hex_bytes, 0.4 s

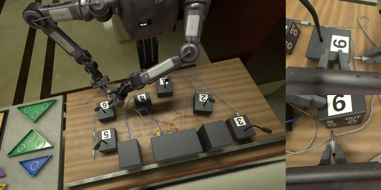R -327 937 517, 29 85 -44, -95 21 -23, 13. L -288 897 409, -67 72 -19, -28 0 96, 22. Base. Camera 976, -8 88 46, 100 9 0

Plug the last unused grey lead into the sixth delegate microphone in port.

7F98117FC800800800FFF800800800800800800CC3800800800
